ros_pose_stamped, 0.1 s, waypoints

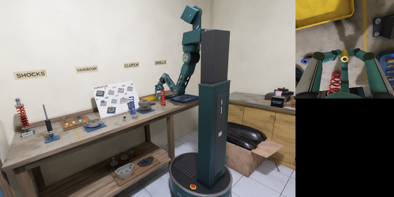R 525 -43 825, 0 0 -100, -68 -73 0, 19, tips 0 -18 151, 16 9 152, -16 9 152. Base. Camera -662 986 1233, 78 -57 -25, -60 -80 -8
pose: {position: {x: 0.5249, y: -0.0426, z: 0.8249}, orientation: {x: -0.931, y: 0.366, z: -0.001, w: 0.000}}
gripper: {position: 0.0195}
thumb: {thumb_x: 0.0000, thumb_y: -0.0181, thumb_z: 0.1515}
index: {index_x: 0.0156, index_y: 0.0090, index_z: 0.1519}
middle: {middle_x: -0.0156, middle_y: 0.0090, middle_z: 0.1520}
base: {forward: 0.0000, left: 0.0000, turn_left: 0.000}

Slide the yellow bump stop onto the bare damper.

pose: {position: {x: 0.5251, y: -0.0427, z: 0.8540}, orientation: {x: -0.929, y: 0.369, z: -0.002, w: -0.002}}
gripper: {position: 0.0047}
thumb: {thumb_x: 0.0000, thumb_y: -0.0047, thumb_z: 0.1446}
index: {index_x: -0.0029, index_y: -0.0014, index_z: 0.1408}
middle: {middle_x: 0.0029, middle_y: -0.0019, middle_z: 0.1409}
base: {forward: -0.0008, left: 0.0000, turn_left: 0.000}
